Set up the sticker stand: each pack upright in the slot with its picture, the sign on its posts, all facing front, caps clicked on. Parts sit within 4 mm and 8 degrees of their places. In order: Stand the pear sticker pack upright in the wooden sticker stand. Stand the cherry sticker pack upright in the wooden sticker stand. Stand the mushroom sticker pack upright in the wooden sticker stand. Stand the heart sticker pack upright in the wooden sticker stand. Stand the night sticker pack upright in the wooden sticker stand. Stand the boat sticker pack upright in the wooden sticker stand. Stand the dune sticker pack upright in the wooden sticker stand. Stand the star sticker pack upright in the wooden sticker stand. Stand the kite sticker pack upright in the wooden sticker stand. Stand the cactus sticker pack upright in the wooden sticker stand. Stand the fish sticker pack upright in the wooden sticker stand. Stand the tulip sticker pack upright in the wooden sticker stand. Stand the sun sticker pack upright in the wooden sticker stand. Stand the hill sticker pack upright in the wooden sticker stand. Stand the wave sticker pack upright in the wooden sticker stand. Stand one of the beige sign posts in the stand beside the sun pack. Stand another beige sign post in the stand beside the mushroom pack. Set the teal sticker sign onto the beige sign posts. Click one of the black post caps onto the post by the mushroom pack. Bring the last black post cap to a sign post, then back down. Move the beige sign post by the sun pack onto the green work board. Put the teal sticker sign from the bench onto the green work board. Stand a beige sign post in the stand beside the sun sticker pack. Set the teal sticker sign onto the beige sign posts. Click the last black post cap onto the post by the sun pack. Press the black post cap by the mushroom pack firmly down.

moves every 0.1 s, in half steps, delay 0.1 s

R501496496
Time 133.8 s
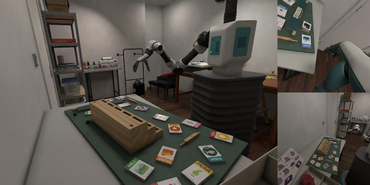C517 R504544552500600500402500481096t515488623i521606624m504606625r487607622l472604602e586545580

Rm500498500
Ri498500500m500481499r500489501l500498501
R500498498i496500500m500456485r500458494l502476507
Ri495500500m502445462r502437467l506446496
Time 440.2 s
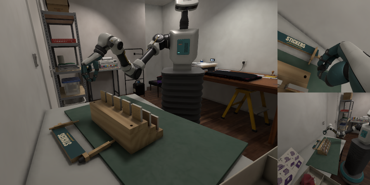C517 R435535438500600494415497447007t514536624i525558625m506558624r490543556l478542551e488538508

R502470500
R504476501t503522491
hold
hold
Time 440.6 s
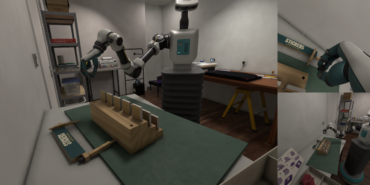C517 R435531438500600494415497447007t514536624i525558625m505558624r490543556l478542551e488536506

Rt504523490i496486494
hold
hold
R504500501500500498500t503524490i497484493m500491496
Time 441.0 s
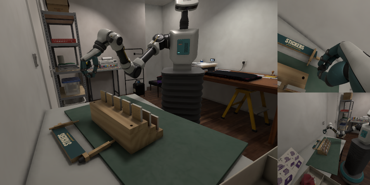C517 R435531438500600494415497447007t515536624i523559625m505558624r490543556l478542551e488536506

R504504501t503525489
R504512501501500496500t503526489i497483493m500490496
R502518500
R502520500t503525489
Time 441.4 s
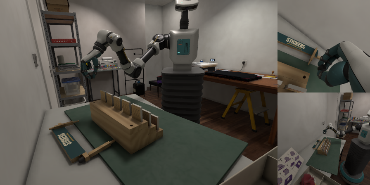C517 R435534438502600495415499447007t515536624i524558625m505558625r490543556l478542551e488536507

R502514500i497484493
R504510501t503524490m501491496
R504508501
Rt503523491m500492496
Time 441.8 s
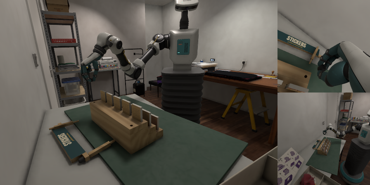C517 R435537438502600495415499447007t515536624i524558625m506558625r490543556l478542551e488538508

Ri496485494
Rt502522491
hold
hold
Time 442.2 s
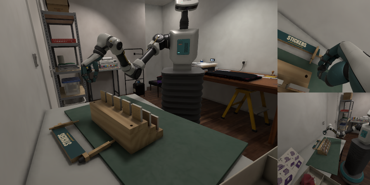C517 R435538438502600495415499447008t515536624i522559625m506558624r490543556l478542551e488538508

R503508503
R503522503t503524490
R503530503
R502526500
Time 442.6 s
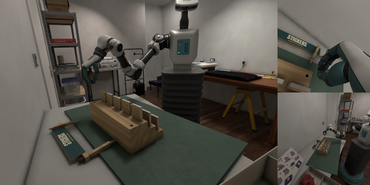C517 R435541438502600495415499447008t515536624i522559625m506558624r490543556l478542551e489540510

R502516500
R504502501
R504476501
R504454501t502523490
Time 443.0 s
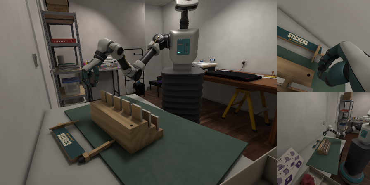C517 R435542438502600495415499447008t515536624i522559625m506558624r490543556l478542551e489541510

R501456502
R501472502
hold
R504494501
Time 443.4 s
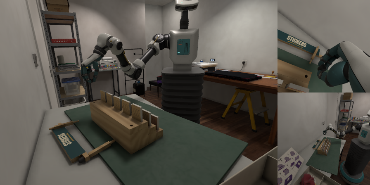C517 R435537438502600495415499447008t515536624i522559625m506558625r490543556l478542551e488538508

hold
hold
R504488501
R502482500t501524490i498484493
R502472500
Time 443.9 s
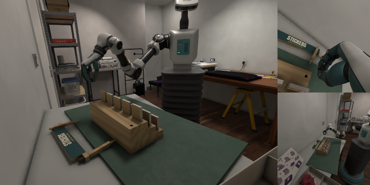C517 R435536438502600494415499447007t514536624i523559625m506558625r490543556l478542551e488537508

R501470502
R503470503
R503476503
Ri498484493m500490495
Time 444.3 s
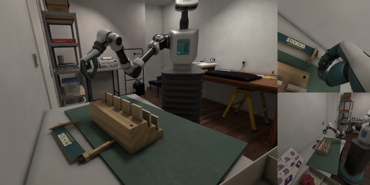C517 R435531438502600495415499447007t513536624i523559625m506559625r490543556l478542551e487535506

R504492501
hold
hold
R504500501498502508500
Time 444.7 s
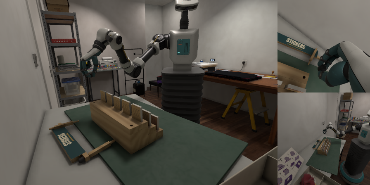C517 R435531438502600495415499447007t513537624i524558624m506559625r490543556l478542551e488535505

R506506501496502515500
R506514501496500515500
R505520503497500512500t505524490
R503518503
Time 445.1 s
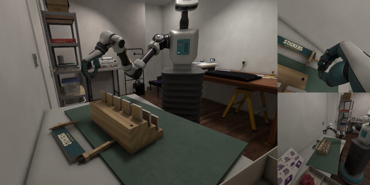C517 R435534438493599492415490448007t513536624i524558624m506559625r490543556l478542551e490539508

R502516500
R502510500
R504508501
R504502501
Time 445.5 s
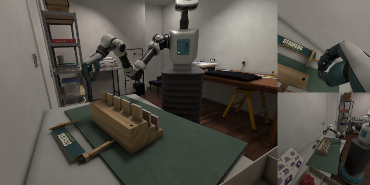C517 R435537438493599492415490448007t514536624i524558624m506559624r490543556l478542551e490541509

hold
hold
hold
R503510503
R503524503
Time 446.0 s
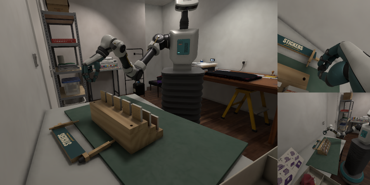C517 R435538438493599492415490448007t514536624i524558624m506559624r490543556l478542551e490542510

R503530503
R502524500
R502516500
R502504500
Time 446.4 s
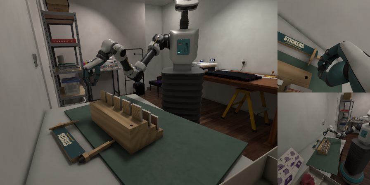C517 R435544438493599492415490448007t514536624i524558624m506559624r490543556l478542551e491544512

R504476501t505525489
R504454501
R504454501
R503472503
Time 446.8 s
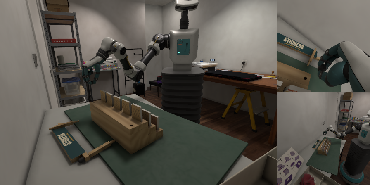C517 R435538438493599492415490448007t514536624i524558624m506558624r490543556l478542551e490542510

R501488502
hold
hold
R504496501
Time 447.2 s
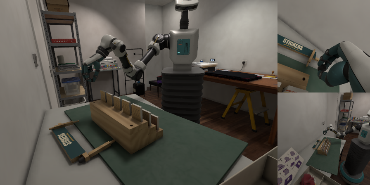C517 R435537438493599492415490448007t514536624i524558624m506558624r490543556l478542551e490541510

hold
R503502503500498500500
R498514508500496500500
R491538518502490499500
R486564531504482499500
R480590544506474500500
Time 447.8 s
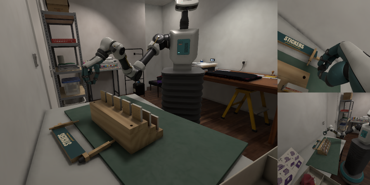C517 R433546442494600494420491441007t514536624i524558624m506558624r490543556l478542551e487544517

R475614556506466500500t506525489i496484493
R472626561507462498500
R472630567505462497500
R477624564503466497500
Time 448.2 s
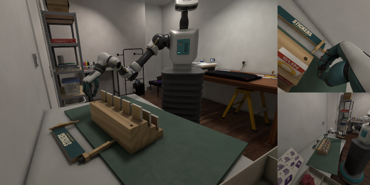C517 R428568452496600497434495425007t516536624i524558625m506558624r490543556l478542551e480545541

R483610558500470498500
R489590543500478498500
R493572529500486500500
R496552515500492500500t502526489m500492497
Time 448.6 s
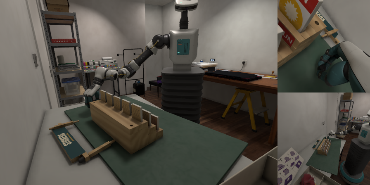C517 R425587461498600497447496415007t517536624i524558625m506557624r490543556l478542551e478544553

R500532508
R502512500
hold
Rt503524490
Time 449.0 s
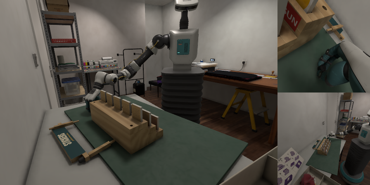C517 R425592462498600497449496414007t515536624i524558625m506558625r490543556l478542551e479545553

hold
hold
Rt502523490i497484493m500492496
hold
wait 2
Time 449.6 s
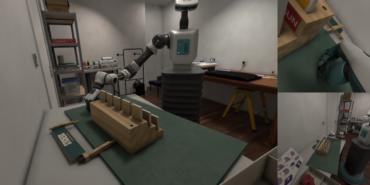C517 R425592461498600497449496414007t515536624i524558625m506558624r490543556l478542551e479545553

Rt501512496i498492497m500496498
R500498500500500502500t501500500i499500500m500499500
R502498500501500502500t500498500i500502500m500502500
R502496500t500496500i500504500m500504500
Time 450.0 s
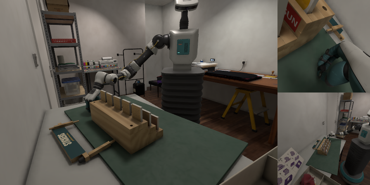C517 R425591461497600497449496414010t516535624i524560625m506559625r490543556l478542551e479546553

R504490499501500502500t499489500i500510500m500511500r500499502l500499501
R502480500t499487500i500511500m500512500r500497503l501497503
R497468503501496502500t500491500i500506500m500508500r500498506l501498505
R487460511501490502500t500497500m500502500r500499504
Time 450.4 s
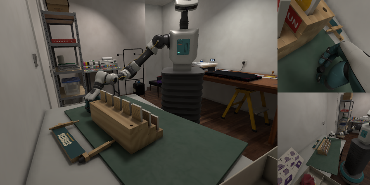C517 R425590461496600498449496414031t515524624i524570625m506570625r490540558l478539553e478544554

R470460521502478507500t500501500r500500503l500500502
R452464533503466511500r500500502l500501503
R439478546506454516500r500500502l500500504
R432488557506446518500r500500502l500500503
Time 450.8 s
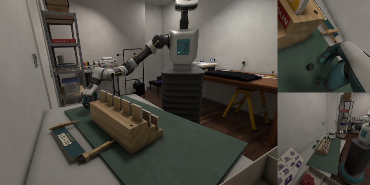C517 R418583466491600499464496407032t515524624i524570625m506570625r490540563l478539557e471534559

R432494563503446521500r500500502
R434492566502448523500r500500502
R438490565500452525500
R442490564499454527500
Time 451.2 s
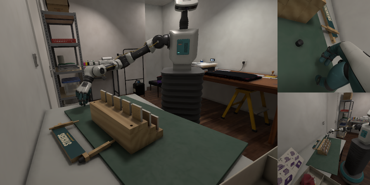C517 R403582478478597496499496400032t515524624i524570625m506570625r490540565l478539559e465521563

R446492565497456528500
R452492566496458530500
R458492559497464528500
R469492550498472524500
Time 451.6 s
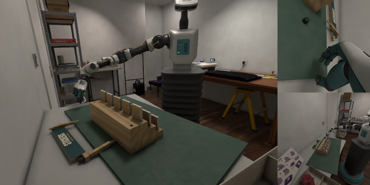C517 R392581489462592485528496404032t515524624i524570625m506570625r490540566l478539559e462513565

R479492534497480518500
R490492522499486512500
R497492512
hold
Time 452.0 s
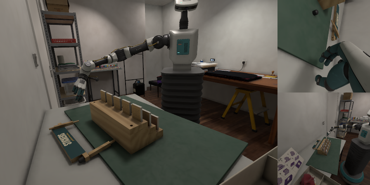C517 R386580495455587479540498408031t515524624i524570625m506570625r490540566l478539559e462511565

hold
hold
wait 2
R508496500
hold
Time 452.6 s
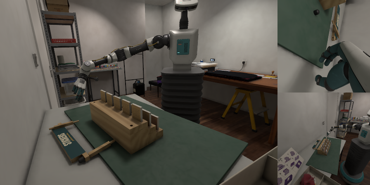C517 R386580496455587479540499408031t515524624i524570625m506570625r490540566l478539559e462511565

R508494502
hold
hold
hold
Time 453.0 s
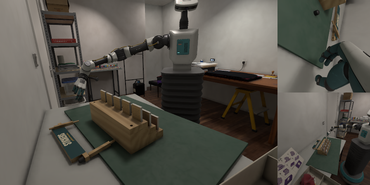C517 R387580496455587479540499408031t515524624i524570625m506570625r490540566l478539559e461510566

hold
Rt500496501i499505502m500496498
Rt500485503i497517503m499484487
Rt500473501i496528501m499477471
Rt500470498i493528497m500481461
Rt500479497i494518496m501490469
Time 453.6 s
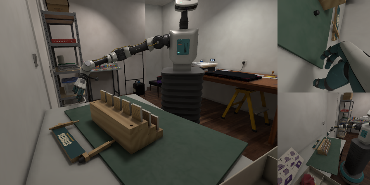C517 R387580496455587479540499408059t515499626i520598627m505547595r490540566l478539559e461510566

Rt500489497m501499482
Rm501499491
Ri499501500m500499495
hold
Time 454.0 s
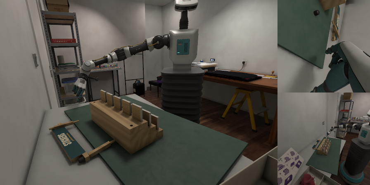C517 R387580496455587479540499408072t515488623i516606624m506544576r490540566l478539559e461510566

R504486501e501500496
R504474501e503488497
R504464501e503480497
R506468501e503484495
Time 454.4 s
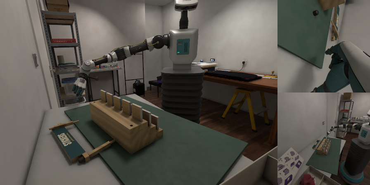C517 R386577496455587479540499408071t515488623i515604624m506543575r490540566l478539559e461507566

hold
hold
R506500501
hold
